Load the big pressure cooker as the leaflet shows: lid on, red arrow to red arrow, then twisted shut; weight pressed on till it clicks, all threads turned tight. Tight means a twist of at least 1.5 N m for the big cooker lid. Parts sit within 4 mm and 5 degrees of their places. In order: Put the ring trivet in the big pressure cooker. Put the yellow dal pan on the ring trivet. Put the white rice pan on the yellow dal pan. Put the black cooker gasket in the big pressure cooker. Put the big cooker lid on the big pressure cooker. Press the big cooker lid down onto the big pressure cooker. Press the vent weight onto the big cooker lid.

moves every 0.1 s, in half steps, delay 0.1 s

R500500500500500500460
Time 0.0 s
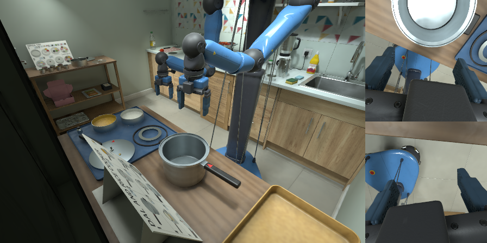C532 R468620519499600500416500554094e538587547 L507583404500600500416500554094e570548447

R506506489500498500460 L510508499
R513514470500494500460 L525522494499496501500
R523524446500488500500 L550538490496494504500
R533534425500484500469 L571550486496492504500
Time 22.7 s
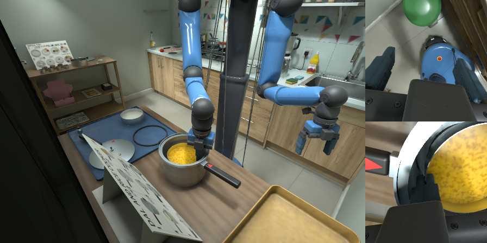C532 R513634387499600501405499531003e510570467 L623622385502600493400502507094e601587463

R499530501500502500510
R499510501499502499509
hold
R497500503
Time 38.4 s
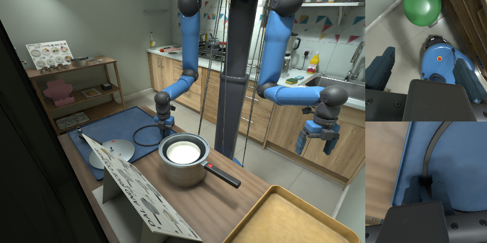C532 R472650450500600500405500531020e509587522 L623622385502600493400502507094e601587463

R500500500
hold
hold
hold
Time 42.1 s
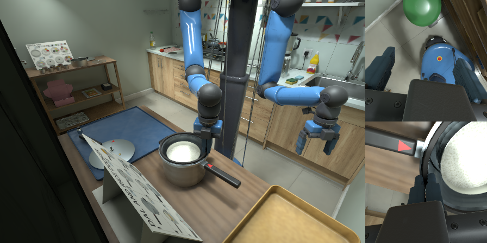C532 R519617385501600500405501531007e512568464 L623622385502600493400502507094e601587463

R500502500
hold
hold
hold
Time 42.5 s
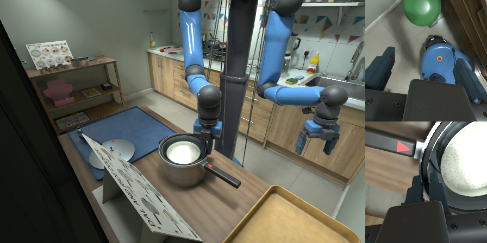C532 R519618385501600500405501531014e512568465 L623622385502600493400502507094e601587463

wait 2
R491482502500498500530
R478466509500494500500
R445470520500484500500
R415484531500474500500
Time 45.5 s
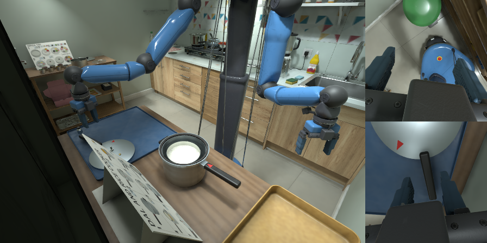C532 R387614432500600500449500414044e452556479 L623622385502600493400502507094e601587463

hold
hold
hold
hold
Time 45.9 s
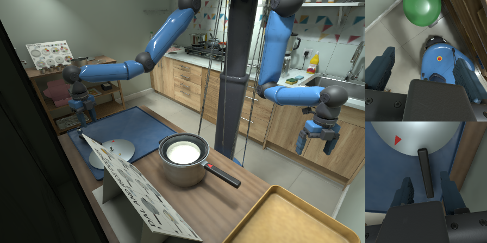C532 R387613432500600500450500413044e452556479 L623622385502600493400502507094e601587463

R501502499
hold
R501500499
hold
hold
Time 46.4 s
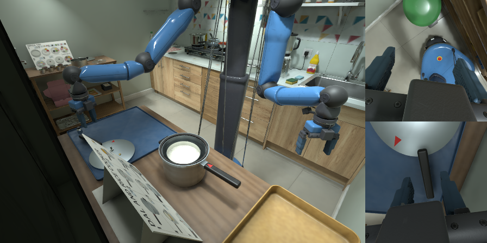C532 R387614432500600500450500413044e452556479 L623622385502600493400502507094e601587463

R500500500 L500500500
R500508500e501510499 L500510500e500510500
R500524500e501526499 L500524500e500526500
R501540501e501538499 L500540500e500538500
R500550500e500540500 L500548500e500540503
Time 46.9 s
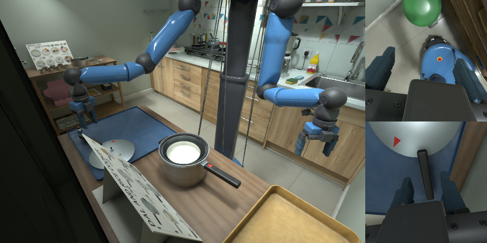C532 R387618432500600500450500413044e452561479 L623626385502600493400502507094e601592463

R500550500e500540500 L500548500e500540503
R500542500e500540500 L500542500e499540501
R500536500e501540499 L501538501e500540500
R500534500e501540499 L501534501e500540500
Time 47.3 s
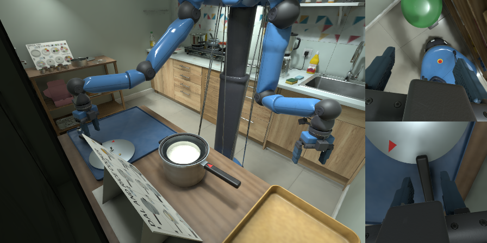C532 R387628432500600500450500413044e452569479 L623637385502600493400502507094e601600463

R500524500e500540500 L500526500e500540497
R500510500
hold
hold
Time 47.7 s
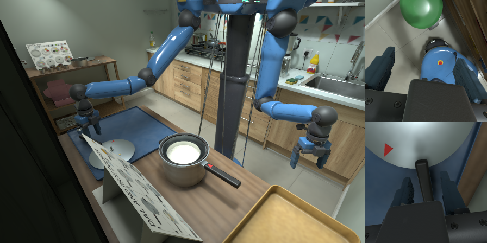C532 R387632432500600500450500413044e452575479 L623641385502600493400502507094e601606463

hold
hold
R504514504500502500500
R505530506
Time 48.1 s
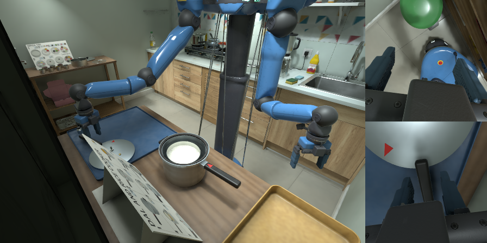C532 R387633432500600500450499413044e452575479 L623641385502600493400502507094e601605463

R504546507500502500500
R503556506500502500500
R503550503
R500534500
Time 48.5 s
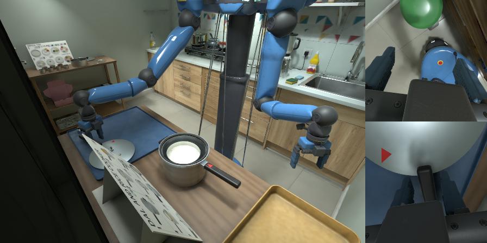C532 R388642433500600500449500414044e453575480 L623641385502600493400502507094e601605463

R500518500
hold
hold
R500498500500500500460
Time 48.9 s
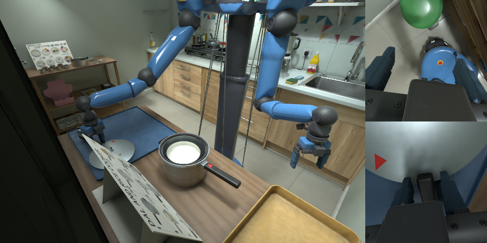C532 R388647433500600500449500414044e452575480 L623641385502600493400502507094e601605463

R500498500500500500460
R500500500500500500460
hold
R500500500500500500461
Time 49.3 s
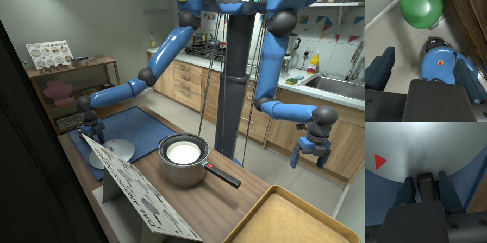C532 R388647433500600500449500414026e452575479 L623641385502600493400502507094e601605463

hold
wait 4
R500496500 L500496500
R500484500e501488501 L500484500e500486500
R500468500e500470500 L500470500e500468500
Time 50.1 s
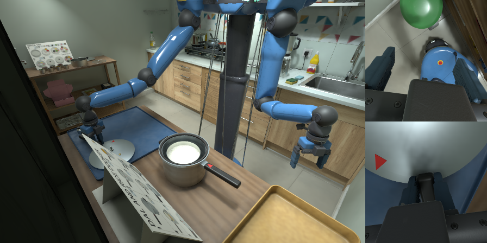C532 R388647433500600500448500414026e452575479 L623641385502600493400502507094e601605463

R500450500e500458500 L501458501e500458500
R501438501e501460501 L503448503e500458497
R501444501e500460500 L501452501e500460497
R503456500e499460499 L501460501e500460500
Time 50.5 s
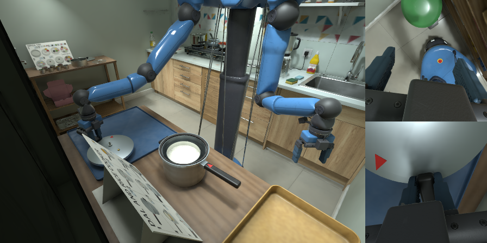C532 R388636433499600500449500414026e453566480 L623630385502600493400502507094e601595462

R501458499e499458499 L500460500e500460500
R500456500e497458500 L500458500e500460500
R500458500e497458500 L500460500e500460500
R501460501e497458500 L501464501e499460501
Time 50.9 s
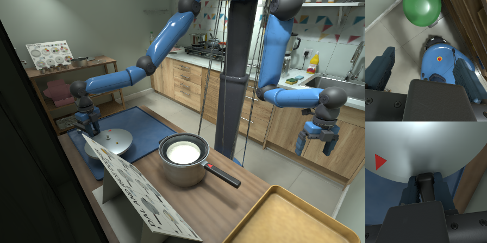C532 R388628433499600500449500414026e453559480 L623622385502600493400502507094e601589462

R503460500e499458499 L501466501e500460503
R503468500e497456500 L501474501e498460504
L501488501
hold
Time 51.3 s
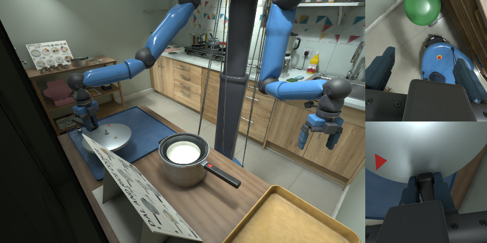C532 R388620433499600500449500414026e452549479 L623615385502600493400502507094e601579463

R500496500
hold
hold
R521488508499508499500
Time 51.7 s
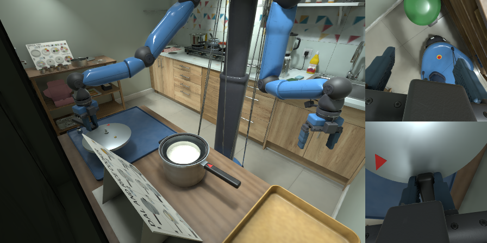C532 R388621433499600500449500414026e452549479 L623615385502600493400502507094e601579463

R543480515499518499500
R568476522499526499500
R584470524499532499500
R591470520500536497500
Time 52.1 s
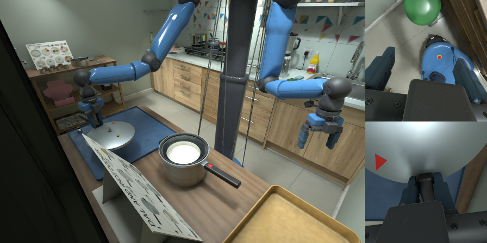C532 R398617437499600500436499423026e465562487 L623615385502600493400502507094e601579463

R590472516500536497500
R589476509499536499500
R585480502499536499500
R584484494500536497500
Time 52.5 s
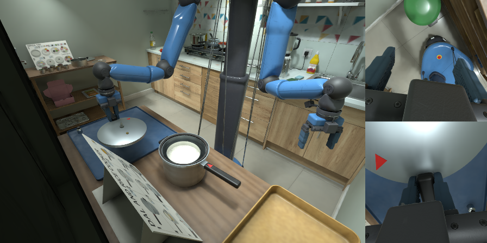C532 R416612440498600499419498441026e476569491 L623615385502600493400502507094e601579463

R583488487500536497500
R579490480499536499500
R578492473497536500500
R575494467499536499500
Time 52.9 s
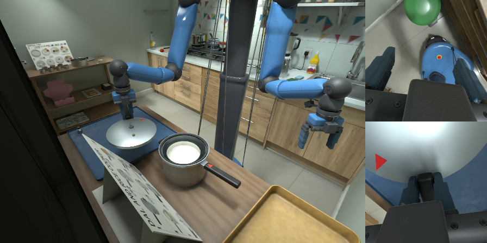C532 R436609436498600500405498470026e487574495 L623615385502600493400502507094e601579463

R571496465499536499500
R570498464497536500500
R568498462496536498500
R566496462496534498500
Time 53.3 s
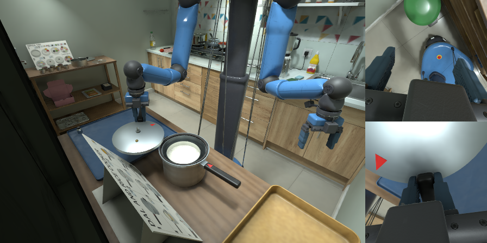C532 R452609429498600501400498498026e493574493 L623615385502600493400502507094e601579463

R564496464497534500500
R563496465497536500500
R561494466497536500500
R561494469497536500500
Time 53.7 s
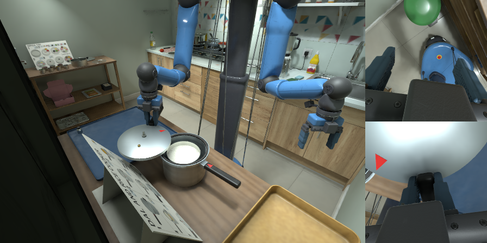C532 R466609421498600501403498526026e496574490 L623615385502600493400502507094e601579463

R558496472497536500500
R557496473497534500500
R557494473496534501500
R558494475496536501500
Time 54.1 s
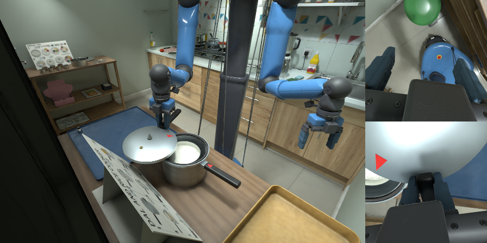C532 R479609414498600501414497551026e500573487 L623615385502600493400502507094e601579463

R556496476496536501500
R555496475497536500500
R555498475497536500500
R555500475496534501500
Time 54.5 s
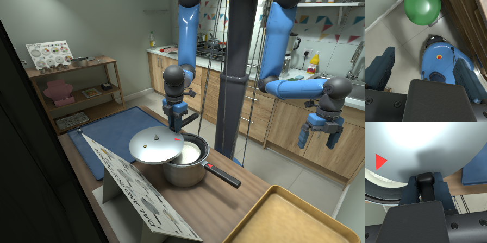C532 R489608409497600501430498571026e502573485 L623615385502600493400502507094e601579463

R555500475496534501500
R555500475499536501500
R555502475499536501500
R557502473496536501500
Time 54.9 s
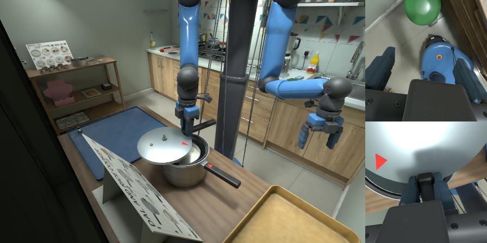C532 R502609404497600501452498588026e506571481 L623615385502600493400502507094e601579463

R555502475496536501500
R555502475497534503500
R554504476497534503500
R548502478497530503500
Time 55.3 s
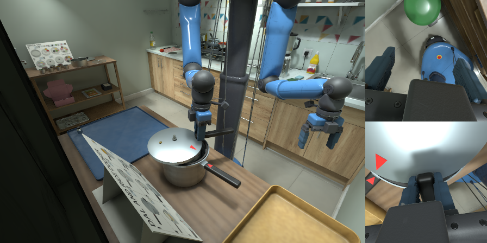C532 R516611397497600500482499598026e512568475 L623615385502600493400502507094e601579463

R538500482499524501500
R520498490499514501500
hold
hold
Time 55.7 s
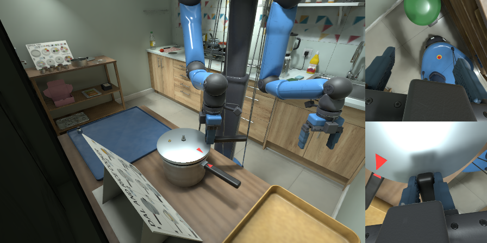C532 R522612394497600500497500600026e514566472 L623615385502600493400502507094e601579463

hold
R501496501501500504500
R500496500
R497494500500500494500
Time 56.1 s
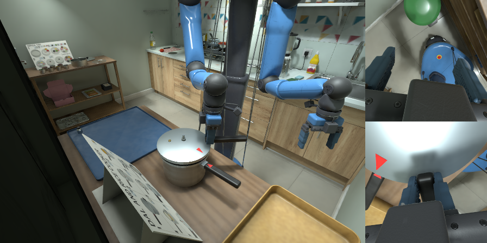C532 R522612394496600500497500600026e514566472 L623615385502600493400502507094e601579463

R494494500501500489500
R497504500
R503516500
R504518499500500506500
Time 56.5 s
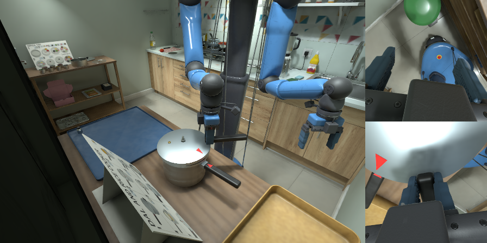C532 R522613394502600500497500600026e513566472 L623615385502600493400502507094e601579463

R501514499500500508500
R501508501
R500504506
R498504504499500501500
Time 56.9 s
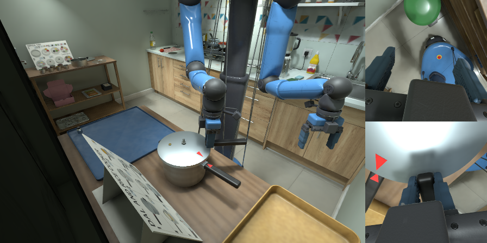C532 R522616394498600500497500600026e514566473 L623615385502600493400502507094e601579463

R499504501
hold
hold
hold
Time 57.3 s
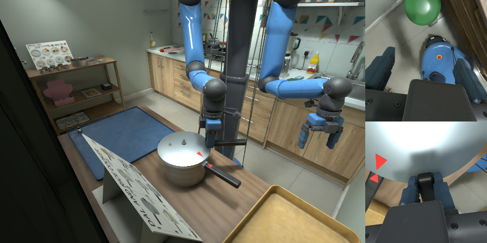C532 R522616394498600500496500600026e514566472 L623615386502600493400502507094e601579463

R499504496501504501500
R499504493500510503500
R499504484500520503500
R497504476500528503500
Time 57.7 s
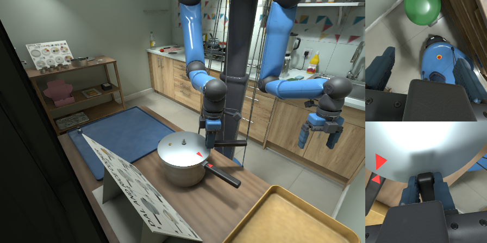C532 R522616393497600500500500600026e514566472 L623615386502600493400502507094e601579463

R494504473500532500500
R493504471500534500500
R491504473500536503500
R491504473500534503500
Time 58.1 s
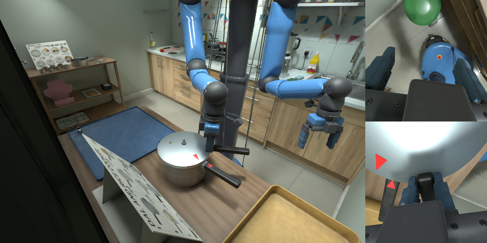C532 R522616386497600501527500596026e514560464 L623615385502600493400502507094e601579463

R489502475500532503500
R490504480500526500540
R492504488500516500540
R496504496500506500540
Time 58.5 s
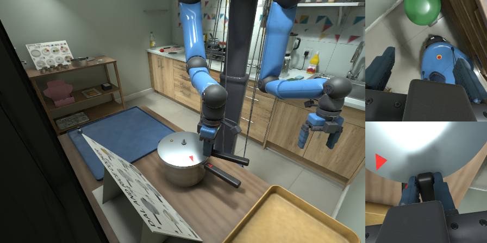C532 R520616381497600501545500589026e513557460 L623615386502600493400502507094e601579463

R499504499500502500540
R499502499500502500540
R500502500500502500540
R500502500500500500530
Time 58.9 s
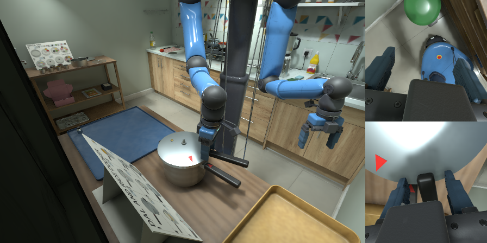C532 R519617381497600501547500588066e513557460 L623615385502600493400502507094e601579463

R501500501500500500500
R500500500
hold
hold
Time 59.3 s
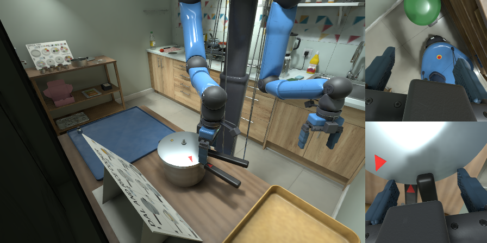C532 R520617381497600501547500588094e513557460 L623615385502600493400502507094e601579463

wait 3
R501498501
R500498503
hold
hold
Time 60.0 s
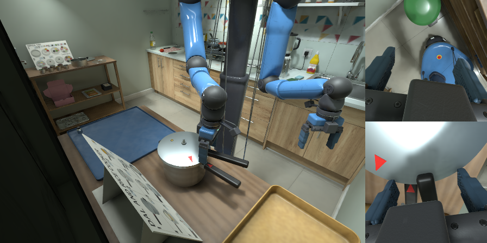C532 R520617381497600501547500588094e513557460 L623615385502600493400502507094e601579463

hold
R509500489495504491489
R517502477489508485500
R523504469487512479500
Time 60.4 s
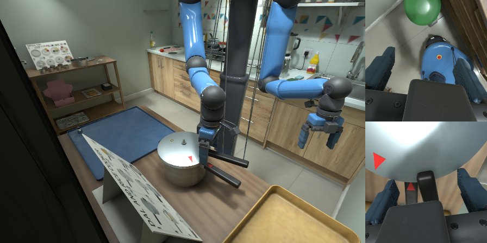C532 R521617379503600498550501587089e513557460 L623615385502600493400502507094e601579463

R526506466486512475500
R524514467484512477500
R520526474487510479500
R512538486492506488500
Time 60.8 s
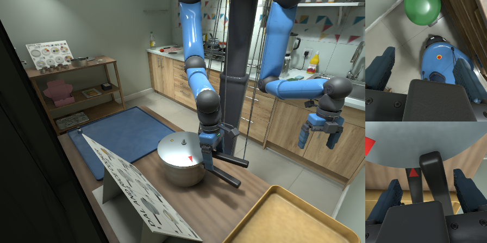C532 R527621372519597487557500582083e511557459 L623615385502600493400502507094e601579463

R504540496496502496480
R500526500
R499508501501500499471
R500500500504502496500
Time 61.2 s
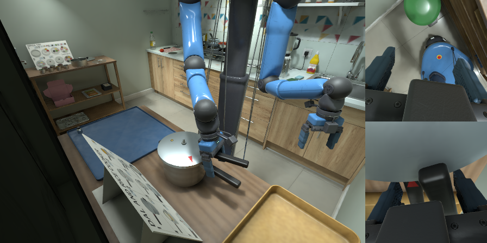C532 R527626371521597485558500581070e511556459 L623615385502600493400502507094e601579463

R499498499506502495474
R497500500509504495500
R499500501512504492490
R497500500513504491500
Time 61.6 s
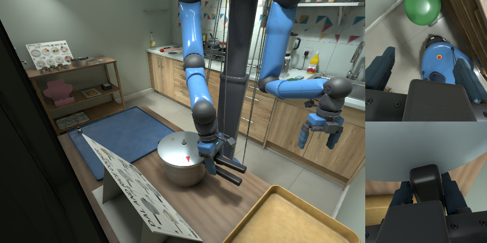C532 R527626371524597488560495580041e510554456 L623615385502600493400502507094e601579463

R497498500515504489490
R497498500512504492500
R497496500509502492500
hold
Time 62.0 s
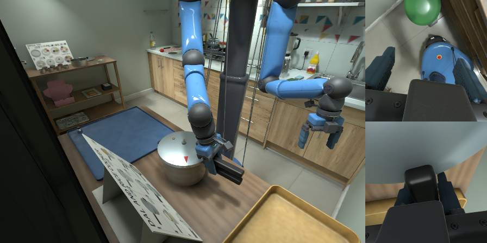C532 R527626370528596494563486577036e509549451 L623615386502600493400502507094e601579463

R497498500506498497500
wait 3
R499498501506498497526
hold
hold
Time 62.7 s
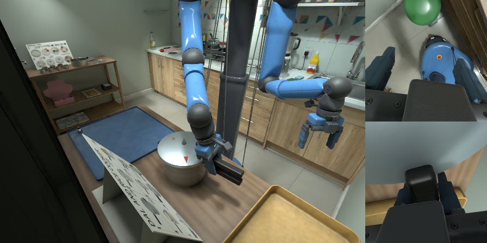C532 R527626370529596494563485576036e508547450 L623615386502600493400502507094e601579463

hold
hold
hold
hold
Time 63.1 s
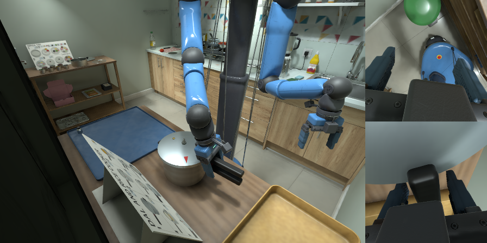C532 R526626370530595496562483576062e508545448 L623615385502600493400502507094e601579463

hold
hold
hold
R493478501
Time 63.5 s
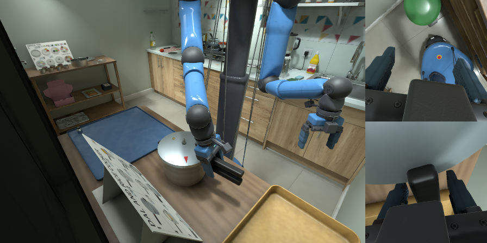C532 R526626370530595497562483576062e508545448 L623615385502600493400502507094e601579463

R484456501500500500474
R477432504
R467416508500498500500
R444428518497492503500
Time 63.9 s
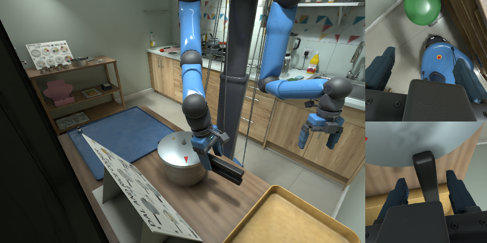C532 R523615371530595497562483577054e507549452 L623615385502600493400502507094e601579463

R422450530497486506500
R407468538497484506500
R403476539497482506500
R402484540497480508500
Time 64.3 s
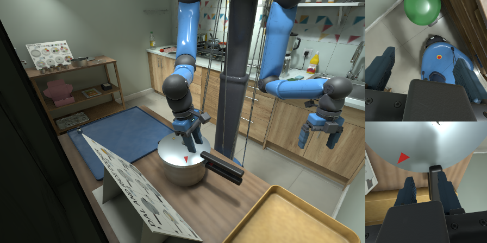C532 R503603378527596497553488584036e499556459 L623615385502600493400502507094e601579463

R402488540495480510500
R401490543497480508500
R403492542497480508500
R403496542498480510500
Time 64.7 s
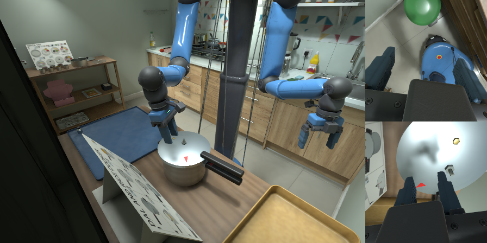C532 R483601386522598497542494591036e493559463 L623615385502600493400502507094e601579463

R402496540498480510500
R402498540497480508500
R403498542497478508500
R403498542498478510500
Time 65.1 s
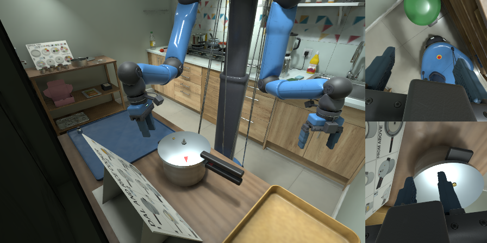C532 R459600396515599497525499597036e484560469 L623615385502600493400502507094e601579463

R403498542497480511500
R403498542497480511500
R403500542498478510500
R402498540500478508500
